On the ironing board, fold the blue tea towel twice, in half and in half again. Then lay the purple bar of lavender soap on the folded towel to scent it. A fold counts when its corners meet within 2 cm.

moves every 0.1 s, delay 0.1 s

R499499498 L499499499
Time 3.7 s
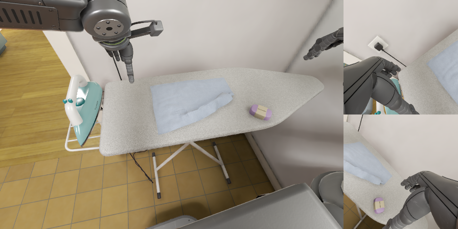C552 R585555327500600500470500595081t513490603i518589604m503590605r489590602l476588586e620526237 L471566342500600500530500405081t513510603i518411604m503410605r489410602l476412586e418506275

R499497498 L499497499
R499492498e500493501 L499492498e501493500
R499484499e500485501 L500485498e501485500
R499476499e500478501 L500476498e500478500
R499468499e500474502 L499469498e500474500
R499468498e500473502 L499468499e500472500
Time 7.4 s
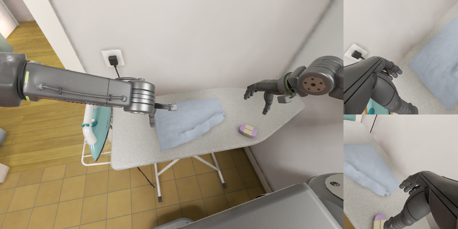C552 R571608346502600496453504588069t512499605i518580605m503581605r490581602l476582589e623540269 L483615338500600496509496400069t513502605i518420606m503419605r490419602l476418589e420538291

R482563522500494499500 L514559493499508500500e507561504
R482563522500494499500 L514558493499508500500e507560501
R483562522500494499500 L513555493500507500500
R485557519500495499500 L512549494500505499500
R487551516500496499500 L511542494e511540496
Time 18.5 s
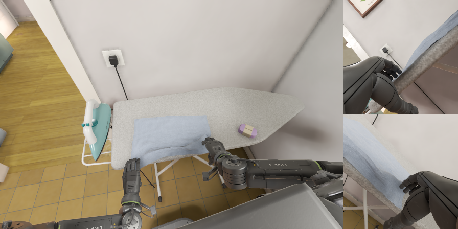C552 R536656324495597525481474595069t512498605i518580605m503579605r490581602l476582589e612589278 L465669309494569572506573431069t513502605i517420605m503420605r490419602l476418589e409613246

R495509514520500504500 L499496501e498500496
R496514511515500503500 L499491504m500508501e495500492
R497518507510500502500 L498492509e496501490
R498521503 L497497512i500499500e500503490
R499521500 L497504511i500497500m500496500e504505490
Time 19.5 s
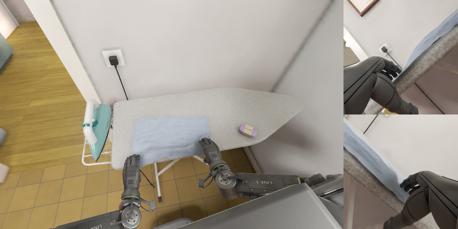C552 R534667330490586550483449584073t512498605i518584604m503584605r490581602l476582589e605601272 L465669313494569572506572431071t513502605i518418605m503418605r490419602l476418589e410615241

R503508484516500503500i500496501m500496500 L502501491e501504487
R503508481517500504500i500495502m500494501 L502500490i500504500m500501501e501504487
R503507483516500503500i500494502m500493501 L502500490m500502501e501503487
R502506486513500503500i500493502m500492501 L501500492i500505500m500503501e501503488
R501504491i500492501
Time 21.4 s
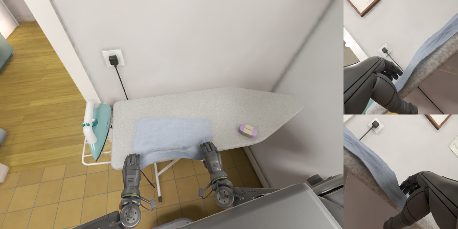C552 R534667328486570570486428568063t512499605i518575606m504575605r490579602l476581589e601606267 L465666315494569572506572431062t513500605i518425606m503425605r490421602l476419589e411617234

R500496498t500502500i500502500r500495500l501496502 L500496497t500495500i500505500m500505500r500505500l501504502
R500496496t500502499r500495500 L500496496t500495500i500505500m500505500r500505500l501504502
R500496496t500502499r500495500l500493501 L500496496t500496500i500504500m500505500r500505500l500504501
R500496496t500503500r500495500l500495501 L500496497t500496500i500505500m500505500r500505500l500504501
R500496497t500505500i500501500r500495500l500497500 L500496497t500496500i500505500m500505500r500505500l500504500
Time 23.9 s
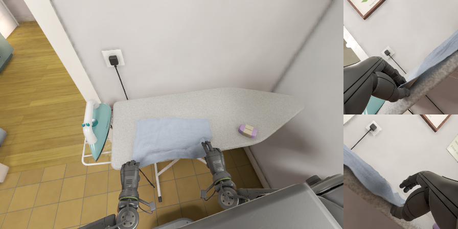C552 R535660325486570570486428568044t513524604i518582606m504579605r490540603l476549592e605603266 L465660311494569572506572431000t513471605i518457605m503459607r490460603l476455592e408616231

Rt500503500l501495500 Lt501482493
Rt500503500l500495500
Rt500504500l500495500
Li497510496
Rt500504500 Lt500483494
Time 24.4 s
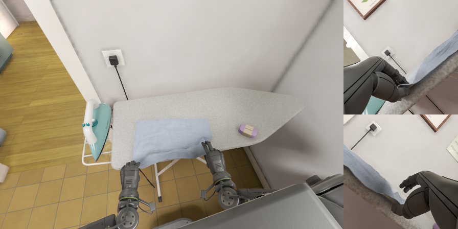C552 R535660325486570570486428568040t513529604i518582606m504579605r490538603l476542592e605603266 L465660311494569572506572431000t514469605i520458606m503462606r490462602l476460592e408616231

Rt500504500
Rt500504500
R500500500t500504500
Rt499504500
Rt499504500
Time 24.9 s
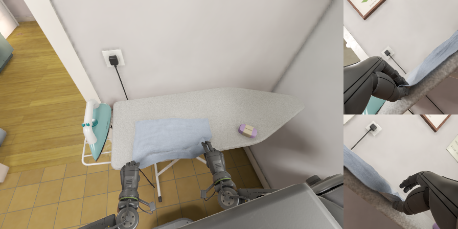C552 R535660325486570570486428568034t513534605i518582606m504579605r490538603l477540592e605603266 L465660311494569572506572431000t513469605i518457606m503462606r490462602l476460592e408616231

R500500499t500505500
Rt500504499i500499500m500499500r498512502l497508502
Rt501508496i500496500m500497500r500536500l498528502
Rt501514495i500491501m500493500r500532499l501533499
Rt501513495i500491501m500493500r502520498l503524497
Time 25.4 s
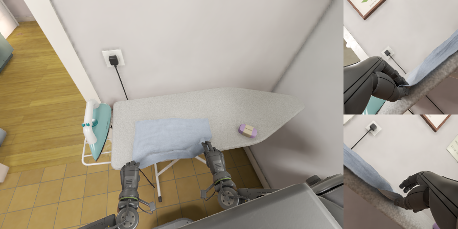C552 R535660325486570570486428568025t513542604i518580606m504578605r488552605l473550594e605603266 L465660311494569572506572431000t513469605i518457606m503462606r490462602l476460592e408616231

Ri500493500l503509497
R500495503498500499500t501505498i500495500m500497500r500499499l501502499 L499496502497500500500
R499488509493500499500t499488505i500502499m500496500r500496500l500500499e507489511 L498489508493500499500
R498479515488500498500i500499499m500495500r500495500l499501499e511482517 L497482514489500498500
R496473520484500498500i500498499m500495500r500495500l499502499 L496476519486500497500
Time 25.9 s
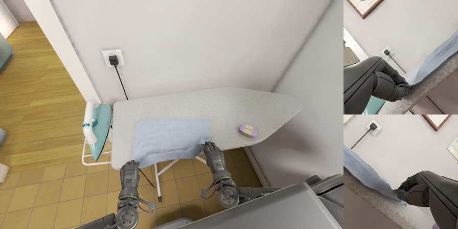C552 R535660326486571569486430570006t514552600i518570606m504570605r489570602l478569593e606602267 L465659312494571570506570429000t513469605i518457606m503462606r490462602l476460592e407615231

R496469523484500497500i500496500m500495500r500495500l499502498 L496472522484500497500
R495466525486500498500i500495500m500495500r500495500 L495470523483500497500
R495462529489499498500i500495500m500495500r500495500 L494466525481499497500e489483529
R495456534492499498500i500495500m499495500r500495500l500498499 L493463528480497497500e492480537
R496452539i500495500m499495500r500495500l500495500 L492459532478496497500
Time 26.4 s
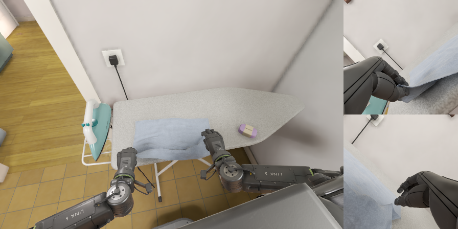C552 R534648334489584554484445582010t513541604i518565605m504562605r490562602l477570592e610593275 L463649320497584553509553416000t513469605i518458606m503462606r490462602l476460592e403611237

R496449543496500499500i500495500m500495500r500495500l500494500 L492458534477496498500
R495451542497500499500t500496500i500495500m500495500r500495500l500494500 L492460532477496498500
R494455537498499499500i500495500m500495500r500495500l500495500 L493463528479496498500
R494459532499497499500i500495500m500495500r500495500l500495500 L496467524482498498500e496460549
R492460531499496498500i500495500m500495500r500494500l500495500 L494466523482497498500e489435557
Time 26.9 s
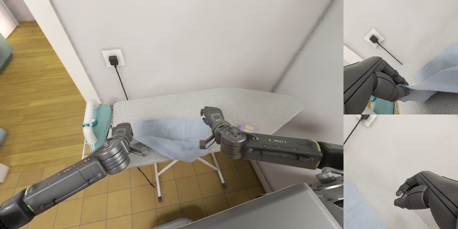C552 R532632349490587548483451585005t513540604i518558605m503555605r490555602l477562592e610586284 L460636330497596529515529406000t513469605i518457606m503462606r490462602l476460592e402603254

R489456535499494498500i500495500m500495500r500494500l500495500 L491462523481495498500e487417559
R485452539499492497500i500495500m500495500r500494500l500495500 L488457523479493497500e492413551
R483450542499490497500i500495500m500495500r500494500l500495500 L488453521478492495500e499419541
R480452540499489497500i500495500m500495500r500495500l500495500 L489450518477492494500e503423532
R477458536500487496500i500494500m500495500l500495500 L490449514477491494500e508428526
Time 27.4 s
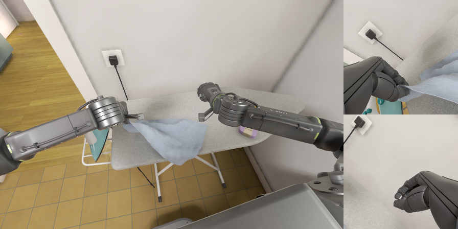C552 R528614364489588545474453584000t513537604i518550605m503547605r490545603l477554592e608581292 L457621340500600501523501403000t513469605i518457606m503462606r490462602l476460592e399576274

R473465531501484496500i500494500l500495500 L492452508479490494500e509434519
R469473527502480495500t500502499i500497499m500499499l500494500e486496520 L494458500481489493500e508441512
R465480524503478494500t501509497i500496498m500497499l500495500e478493527 L495467490483486493500e505449505
R462485522504476494500t501509497 L496475481485484493500e501457499
R458489520504476494500t501505499i500498499m500498500 L497482473487481493500e498464495
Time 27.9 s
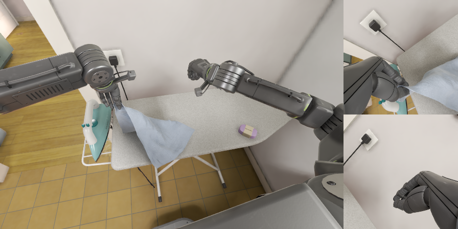C552 R517601377485589543453455576000t512537604i518545605m503543605r490542602l476545592e600579303 L454604342511596474535472410000t513469605i518457606m503462606r490462602l476460592e401551280

R456491518505475494500i499497499m501499499 L498486468488480494500e496469492
R454493516505475495500 L500489465489480494500e495473491
R453496513506475496500i499497499 L503492465491479495500e496475491
R452498511506475496500 L506494466494478496500e497476491
R451500509507475496500m500498499 L509497466496477498500e501475493
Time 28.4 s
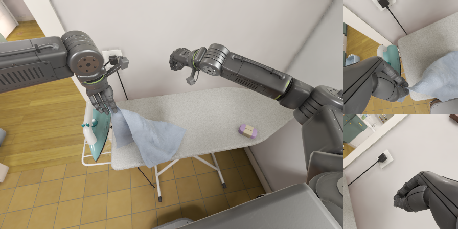C552 R502598384479588542429456556000t513538604i518546606m504543605r490542602l476544592e590575313 L455598332525590465551457426000t513469605i518457606m503462606r490462602l476460592e399537277

R450500508507475497500 L512499468498476499500e505474495
R449500505507475498500 L515500469499476500500e508474497
R448501502507475499500 L516501472499476500500e513474500
R447501499508475499500 L517501476499476500500e515474501
R446502497508475499500 L517502480499476500500e519474503
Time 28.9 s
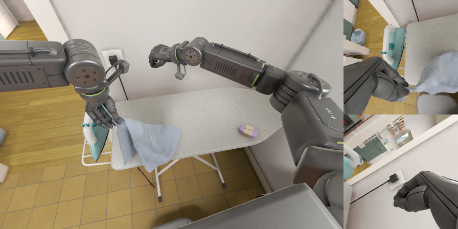C552 R480598388467586540413456522000t513538604i517546606m504543605r490542602l476544592e575571322 L460597320539588473572453449000t513469605i518457606m503462606r490462602l476460592e401527275

R446502494508475500500 L517502483499476500500e523474504
R450502493507477500500 L517502486500477500500e525475504
R458501493506481501500 L517502487500478500500e524479504
R470501494505486501500 L514501490500483500500e519486504
L509501493500489500500
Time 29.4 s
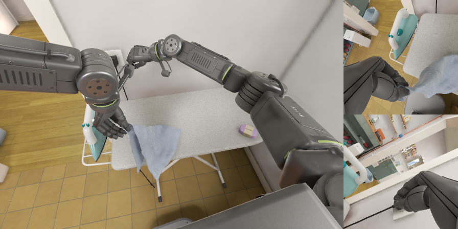C552 R460598387456582536411457489000t513538604i517546606m504542605r490542602l476544592e555575325 L467598314546588487584452474000t513469605i518457606m503462606r490462602l476460592e410516276

R493499497
L502500498
hold
Rt500504498i500497499
hold
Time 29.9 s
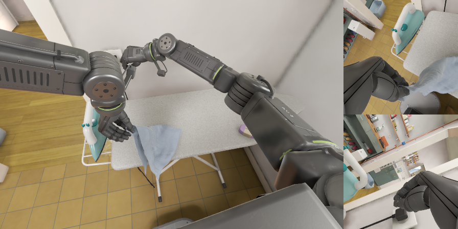C552 R456599386453581535412456482000t513538604i517546606m504542605r490542602l476544592e550575325 L470598313547588491586452483000t513469605i518457606m503462606r490462602l476460592e413514277

hold
hold
R501499498 L501499498
hold
hold
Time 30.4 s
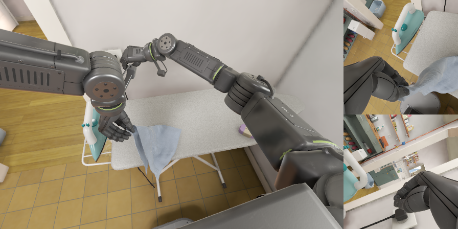C552 R456598386453581535412456482000t513538604i518546606m504542605r490542602l476544592e550575325 L470598313547588491586452483000t513469605i518457606m503462606r490462602l476460592e413514277

hold
hold
hold
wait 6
R509501496498504498500
R519504493495508497500t500497501i500503500m499505501r499507501l499506502
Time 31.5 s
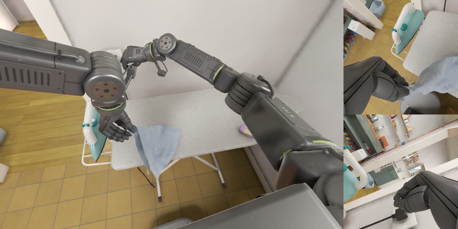C552 R456599386453581535412456482000t513538604i518546606m504542605r490542602l476544592e550575325 L470598313547588491586452482000t513469605i518457606m503462606r490462602l476460592e413514277

R532507489491513495500t500478503i500519502m499519503r499523502l498521502
R540510486488516495500t500464501i501528501m500534501r499532501l501527500
R545511485487518494500t500466499i500529499m501528499r501530498l501527496
R547512484486519494500m501518498l501515497
R547512484486520494500m500509498l501508497
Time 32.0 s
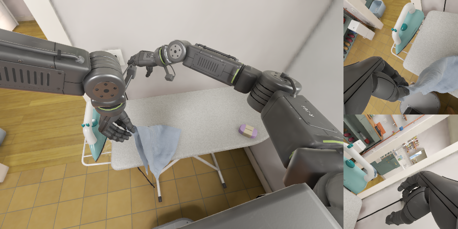C552 R469602382465588532408461504059t513504606i518576606m503574606r489576603l476574592e564573324 L470598313547588491586452482000t513469605i518457606m503462606r490462602l476460592e413514277

R547513484485520494500l501504499
R547513484485520494500r500501500l501503499
R547513485485520494500
R546513484485520494500
R544513483486520493500
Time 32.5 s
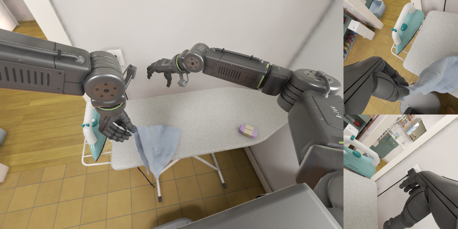C552 R488608377479595522411473535070t512498604i518580605m503581605r490581602l477581590e580569320 L470598313547588491586452482000t513469605i518457606m503462606r490462602l476460592e413514277

R539515481486520493500
R534516478486520493500
R527518473488521495500
R521521468491522496500
R514523462493523497500
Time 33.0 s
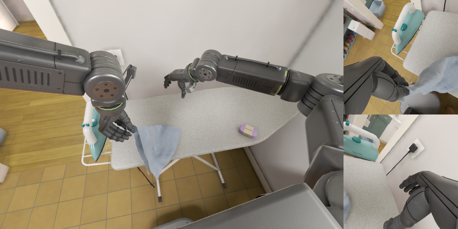C552 R502614370491599509421487560070t512498604i518580605m503581605r490581602l477581590e590568315 L470598313547588491586452482000t513469605i518457606m503462606r490462602l476460592e412514277

R507526457495524497500e506511492
R501527453495525498500
R497528451496525498500
R495528450496525498500
R494528450496525498500
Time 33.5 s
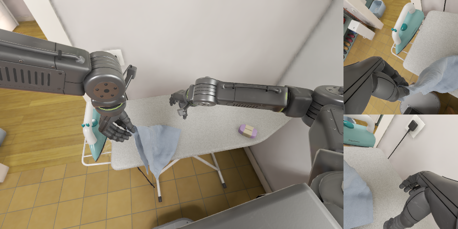C552 R506624354496600503444496582070t512498604i518580605m503581605r490581602l477581590e593573311 L470598313547588491586452482000t513469605i518457606m503462606r490462602l476460592e412514277

R494528449496525498500
R493528449496524498500e477514509
R492527452496522499500e466482528
R493525456496521499500e451450544
R496525463497519498500e440439547 L499500499
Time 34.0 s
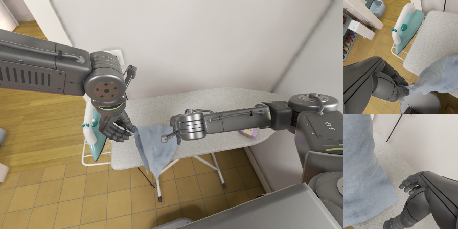C552 R503637332498600497476502597070t512498604i518580605m503581605r490581602l477581590e586580313 L470598313547588491586452482000t513469605i518457606m503462606r490462602l476460592e412514277

R499526470497517497500e435448538
R498527476498513497500e439468525
R495528480e450489514
R492529484499504498500e461506506
R489531486e470517501
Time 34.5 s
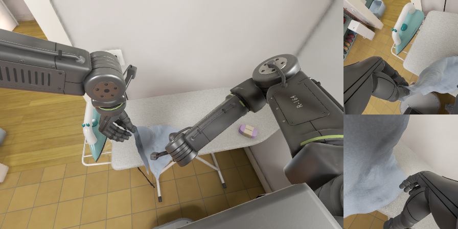C552 R502646321499600495494505600070t512498604i518580605m503581605r490581602l477581590e564564326 L470598313547588491586452482000t513469605i518457606m503462606r490462602l476460592e413514277

R489530488e476522498
R489527490e480521497
R491523492
R494518495
R497513497
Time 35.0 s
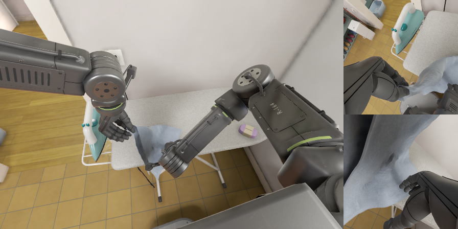C552 R497658317501600494495506600070t512498604i518580605m503581605r490581602l477581590e554571326 L470598313547588491586452482000t513469605i518457606m503462606r490462602l476460592e413514277

R500508498
hold
hold
hold
Rm501499502
R501503499 L500500500
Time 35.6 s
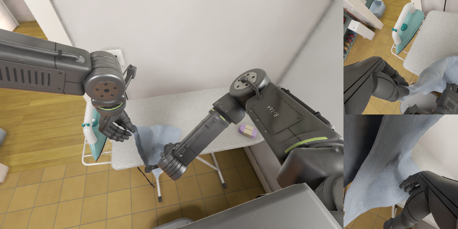C552 R497660317500600496495504600070t512498604i518581605m503581604r490581602l477581590e553574326 L470598313547588491586452482000t513469605i518457606m503462606r490462602l476460592e413514278

R504503502498499500500 L499501502501504501500
R507503506498498500500m501500502 L498503504501508502500
R513503511498496500500 L496506508503513503500
R518504516498495500500 L494510511504518504500
R522504519498494500500m498505501e523486501 L494513513505521505500
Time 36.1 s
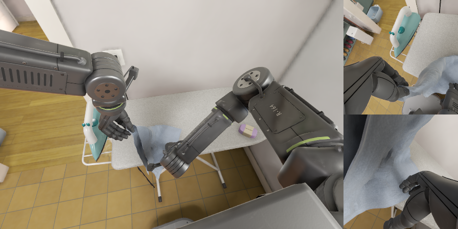C552 R499660319501600496492504600067t512498604i518580605m506575605r490581602l477581590e555573327 L469600315544589488585454474000t513469605i518457606m503462606r490462602l476460592e413515279

R524504521499493500500m497508501 L494516514505523505500
R524504522499493500500i500501500m497510501e529491497 L494518514505523506500
R525504523499494500500m496512501e534495494 L494520514505523506500
R525503523498494500500m496513501e537499491 L494521514505523506500
R525504523498494500500i500502500m496513501e538501489 L494522514505523505500
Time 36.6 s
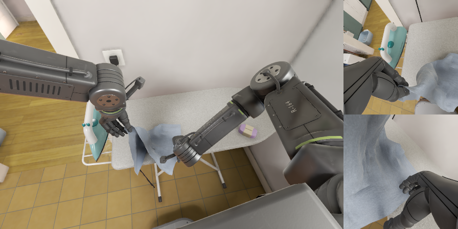C552 R506660328501600496483504598067t512498604i518580606m505576605r490581602l477581590e565569326 L466607320533593482576463446000t513469605i518457606m503462606r490462602l476460592e413518281

R524504523498494499500m496512500e537502488 L493522514505523505500
R524504523499494499500m496512500e534503487 L493523514505523506500
R525504523499494499500i500499499m496512500e533503486 L493524514505523506500e498518507
R525504523499493500500e531503485 L493525514505523506500e494524507
R525504523499493500500i500499500e529502485 L494526514505523505500e489530505
